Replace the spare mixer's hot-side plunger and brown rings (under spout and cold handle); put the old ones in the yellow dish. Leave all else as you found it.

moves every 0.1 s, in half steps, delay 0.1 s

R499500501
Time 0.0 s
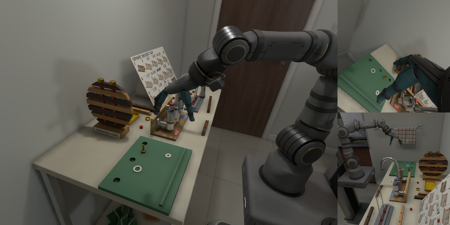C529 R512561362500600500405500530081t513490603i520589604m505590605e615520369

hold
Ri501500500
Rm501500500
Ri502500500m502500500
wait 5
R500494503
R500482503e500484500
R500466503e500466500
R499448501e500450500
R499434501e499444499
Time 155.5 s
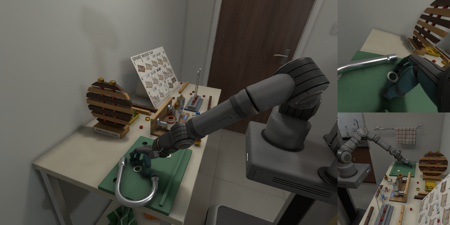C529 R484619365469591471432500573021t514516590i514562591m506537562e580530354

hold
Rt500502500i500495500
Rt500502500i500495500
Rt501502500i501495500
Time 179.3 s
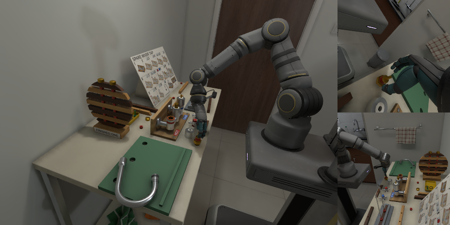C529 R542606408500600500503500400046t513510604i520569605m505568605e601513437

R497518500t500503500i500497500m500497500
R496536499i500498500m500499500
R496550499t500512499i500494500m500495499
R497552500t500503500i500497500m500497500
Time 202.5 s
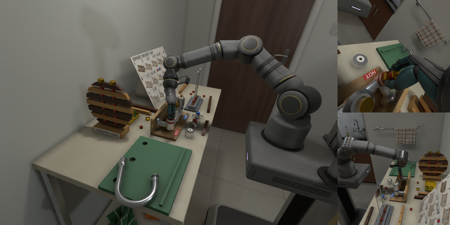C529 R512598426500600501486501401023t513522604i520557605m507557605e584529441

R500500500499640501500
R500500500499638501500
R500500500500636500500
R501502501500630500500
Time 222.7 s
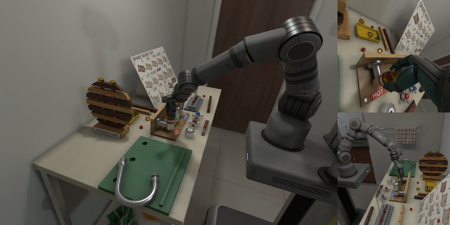C529 R513599426501600499461501592035t513516605i520563606m505563605e585509377

R500498500500414503500
R497496500500434503500
R499496501499442501500
R499498501499446501500e523490581
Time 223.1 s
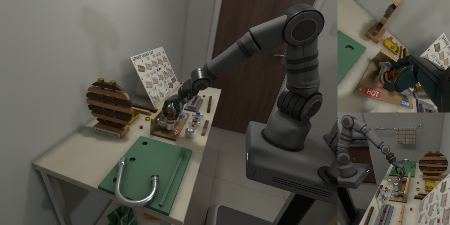C529 R513599426501600500415501553035t513516605i520563606m505563605e592502394

R500496503500446500500
R500498503500448500500
R499496504500448500500
R499496501499448501500e523510584
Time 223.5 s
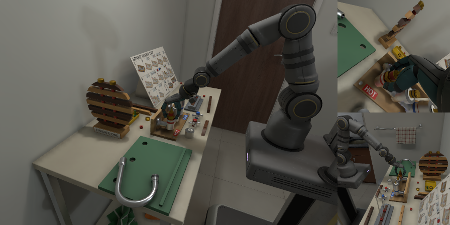C529 R513599426501600500403501526035t513516605i520563606m505563605e596501408

R499496501499448501500
R497496500499440501500e517520579
R497498500499414501500
R497496500499386501500
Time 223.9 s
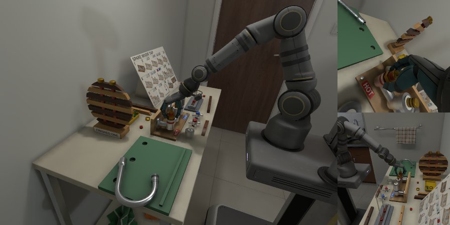C529 R513599426501600500400502495035t513516605i520563606m505563605e599504421

R497494503497366503500e494576619
R497494506497356503500
R500498506499354501500
R502502504500354500500
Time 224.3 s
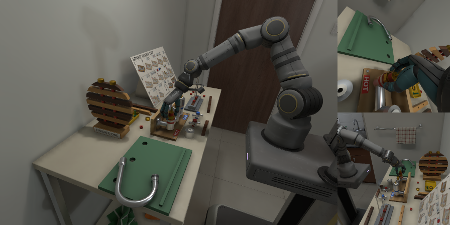C529 R512598425501600500422501437035t513516605i520563606m505563605e598513435

R503502503500354500500
R503504503500364500500
R503502503500404497500
R503502500501448499500
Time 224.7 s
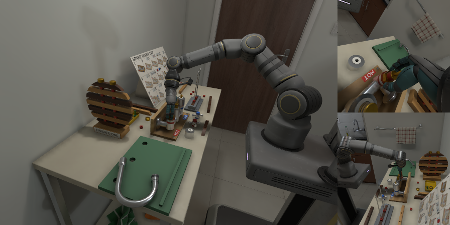C529 R512598426499600500493500400035t513515605i520563606m505563605e585529442

hold
hold
hold
hold
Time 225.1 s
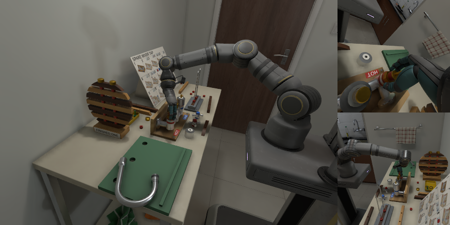C529 R513599426500600501516501401035t513515605i520563606m505563605e581533440

hold
Rt500504500i500496500m500497500
Rt500506500i500494500m500495500
Ri500494500m500495500
Rt500505500i500493500m500495500
Rt500499500i500499500m500495500
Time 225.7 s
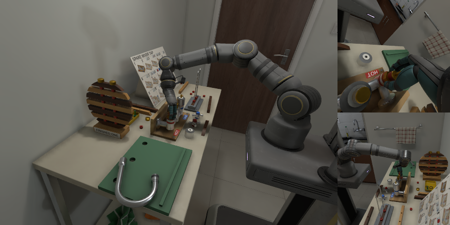C529 R513599426500600501515501401027t513519605i520559606m505558605e581533440

Rt500502499i499497499m500499499
R500500503t501513497i499492498m500495498
Rt502524493i498487496m500491496
R500498503500510500500t503528490i498484495m500488495
R499498501500548500500
R499498501500592500500i497484495m499487495
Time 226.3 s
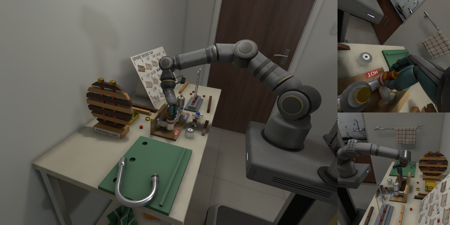C529 R513599426500600501513501401023t513522604i521557606m505557605e582532441

R500498500500624500500
R500498500499638501500
R500498500499642501500
R500498500499644501500
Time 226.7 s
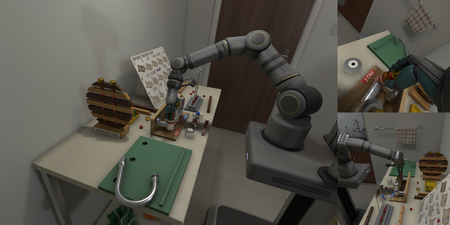C529 R513599426500600501458501409023t514521604i520557606m504556605e592522441

R499500501500644500500
R500500500500638500500
R500500503500612500500
R500500503500586503500
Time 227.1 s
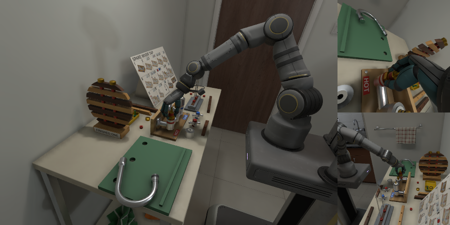C529 R513599426501600500405501468022t513521604i520556606m504556605e599507428

R500500503501566501500
R501500501500556500500
R500500500500552500500t501526490i498485495e481488417
R500500500500552500500
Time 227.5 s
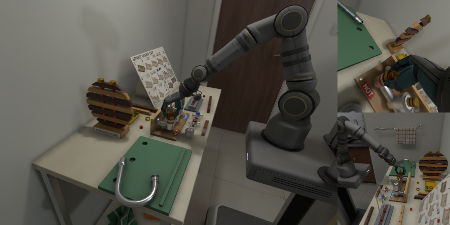C529 R513599426501600500401501516022t513522604i520557606m504556605e596501409

R500500500500552500500
R500500500501552499500e478504415
R500500503501550499500
R500498503503550500500
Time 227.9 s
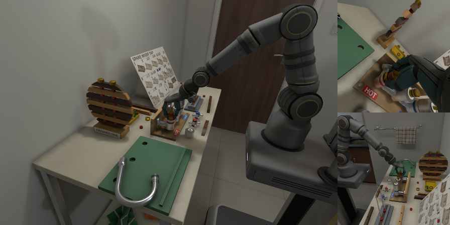C529 R513599426500600498410501544022t512522604i521557606m504557605e593501396

R500500503503562497500e475520418
R500500503503588497500
R500498503503616497500e453550397
R500498503504634498500
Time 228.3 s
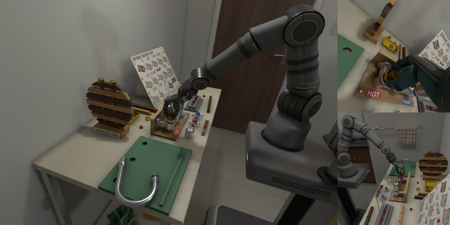C529 R512599426500600498428502569022t512522604i521557606m504557605e590504386

R500498503506642500500
R501498501504642498500
R501498501503642500500
R501498501501642499500
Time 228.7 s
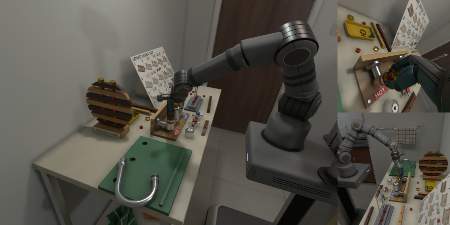C529 R512599426499600499496501600022t512522604i521556605m504556605e580515373

R503498500501642499500
R503500500499642499500
R503500500499626499500
R503498497499584499500t507526491m500486494
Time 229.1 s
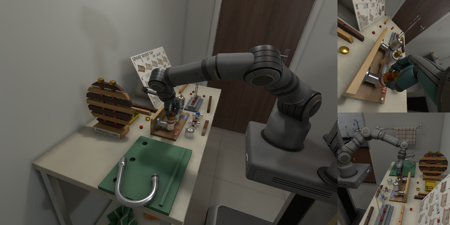C529 R512599426499600500570501572022t508522604i521556605m505557605e566530376

Rt511526491i497487496m500485494
R503498494499516499500t514526491m499484493
hold
Rt516526490
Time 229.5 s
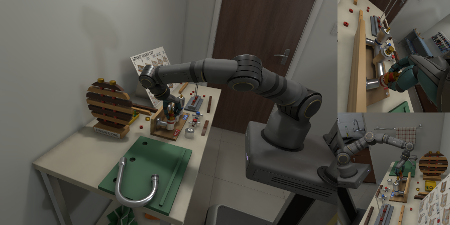C529 R512599427500600501591500542021t504522603i520554605m507558605e561536383

hold
Rt513523493i498490497m498486495
Rt504509498i499495498m500496498
Rt497499500i500499500m501502501
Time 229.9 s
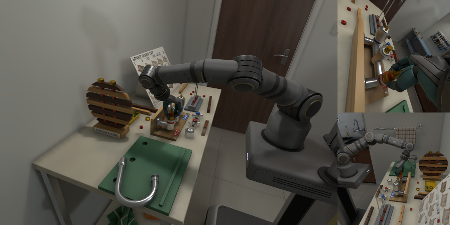C529 R513599426500600500591500542021t508522604i521556605m505556605e561536383

Rt497498500i499500500m501503501
Rt498498500i499500500m501503501
Rt499497500i499501500m501503500
Rt500495500i500504500m501505500
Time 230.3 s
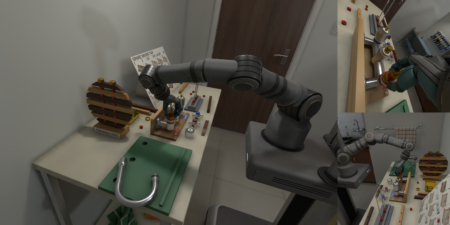C529 R513599426500600500591500541026t505520604i520557606m506559606e561536383

Rt504491500i500510499m500511499
Rt506487500i500516499m499515499
Rt506488501
Rm499505500
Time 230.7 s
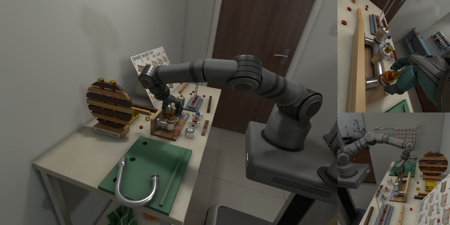C529 R512599426500600500591500541053t510508604i520572605m506574605e561536383

Rt502496500i500503500
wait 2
Rt501500500
hold
R500496503
R500470503
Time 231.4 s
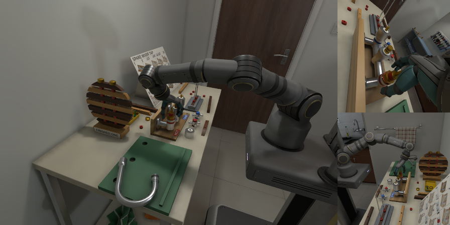C529 R513599426500600500591500542058t512504604i520575605m506575605e561536383

R501434501
R506402500500498500500
R513386498500492500500
R525410496500472500500
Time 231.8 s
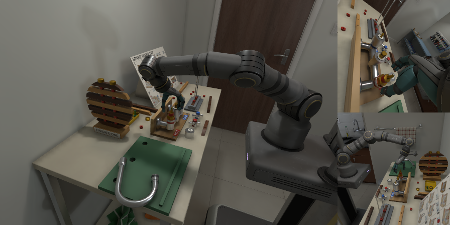C529 R513586426500600500590500543058t513504604i520575605m506575605e563531384

R538448494500446500500
R549486491500426500500
R555506491501416499500
R555518491500412497500
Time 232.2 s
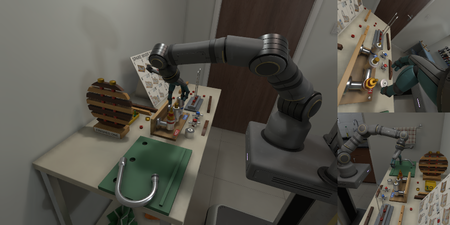C529 R520580424499600500571501571058t513504604i520575605m506575605e575518376

R553524492500410497500
R548530492500410497500
R544538494500412500500
R543562491500430500500
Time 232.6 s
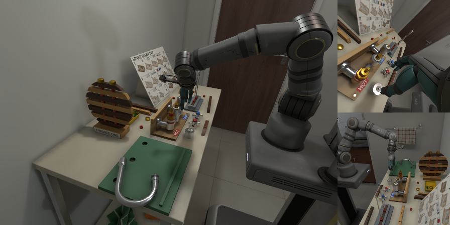C529 R528584423500600500527500596058t513504604i520575605m506575605e592506374

R546590491500456500500
R538604491
R525604496
R514578499499498499500
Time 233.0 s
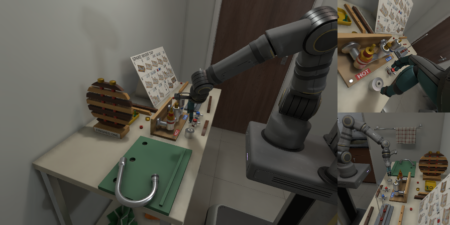C529 R534599422500600500508500600058t513504604i520575605m506575605e594506373

R507548501
hold
hold
hold
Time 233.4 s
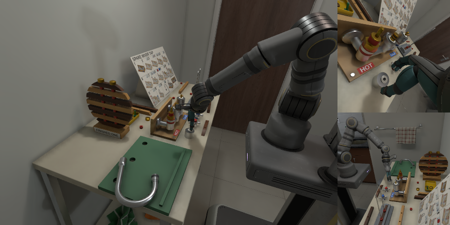C529 R535606421500600500508500600058t513504604i520575605m506575605e591508371

hold
R497528503t500505500i500495500m500495500
R497554503i499497500m500498500
R497566503501502501500t501514499i499493500m499494499
R500556503t500502500i500498500m500499500
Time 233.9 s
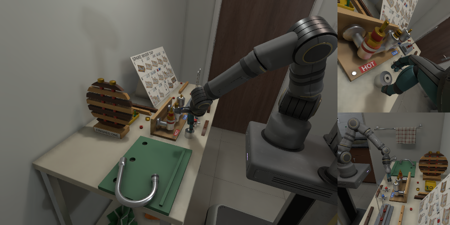C529 R535611422500600500508500600051t513508604i520572605m506572605e588510370

R500534503t500510499i500493500m500494499
Rt499496500i500501500m500500501
Ri500501500
Rt500493500
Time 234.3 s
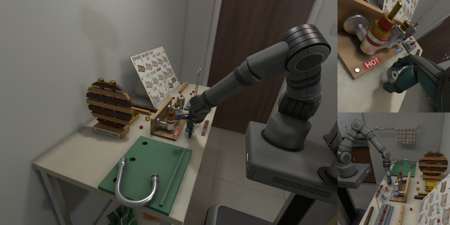C529 R535616422500600501508499600044t512512604i520569605m505569605e584515367

Rt500497500m500501500
hold
Rt500506500i500495500m500495499
hold
Ri500495500m500495500
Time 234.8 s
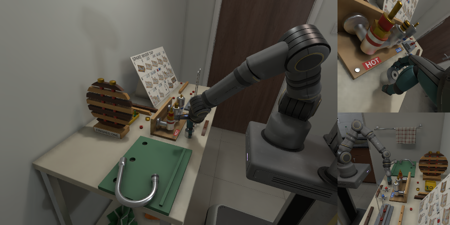C529 R535616422500600500508500600043t512512604i520567605m505567605e584515367

Rt500504500i500495500m500496500
Rt500499500i500501500m500496500
Rt500502500i500499500m500499500
Rt501507500i500498500m500499500
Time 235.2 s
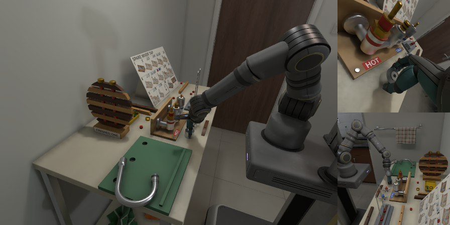C529 R535616422500600500508500600039t512513604i520565605m505564605e584515367

Rt501512499i500495500m500497499
R499482501t501509499
R499448501t501510499i499494499m500494499
R496408502
